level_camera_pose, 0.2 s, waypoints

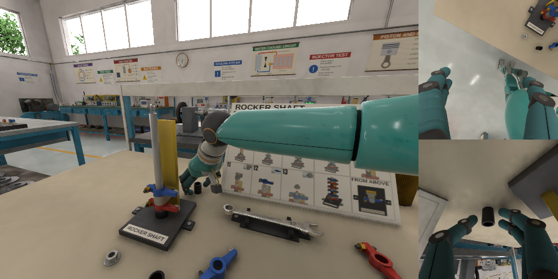R -34 258 427, -23 84 49, -90 1 -44, 36, tips 0 -28 145, 12 26 147, -12 26 147. L -366 -60 102, -1 100 0, 100 1 7, 126, tips 0 75 145, 12 -74 147, -12 -74 147. Base. Head 5 15. Camera 283, 0 26 97, 100 0 0
R492564357477584549410501456036t500500500i500500500m500500500 L409485275499600500600501507126t500500500i500500500m500500500 B500500500 E500500

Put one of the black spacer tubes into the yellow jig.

R492564357477584549410501456026t500505500i500494500m500495500
